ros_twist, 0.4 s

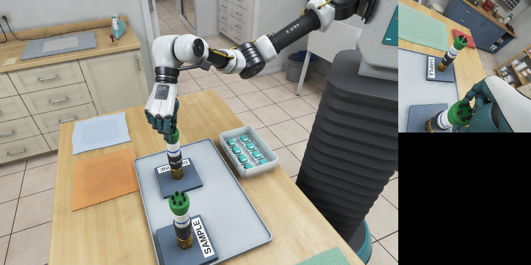R 548 -488 208, 0 0 -100, 96 29 0, 23, tips 14 20 124, 16 73 125, 6 44 72, -10 40 64, -21 39 58. Base. Camera 970 -123 656, -65 -42 -64, -51 86 -5

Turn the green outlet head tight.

twist: {linear: {x: 0.000, y: 0.000, z: -0.001}, angular: {x: 0.01, y: 0.00, z: -1.97}}
gripper: {position: 0.008}
thumb: {thumb_x: 0.004, thumb_y: 0.004, thumb_z: 0.000}
index: {index_x: 0.001, index_y: -0.003, index_z: -0.001}
middle: {middle_x: 0.000, middle_y: 0.000, middle_z: -0.010}
ring: {ring_x: 0.000, ring_y: 0.000, ring_z: -0.009}
little: {little_x: 0.000, little_y: 0.003, little_z: -0.006}
cmd_vel: {linear: {x: 0.000, y: 0.000}, angular: {z: 0.000}}
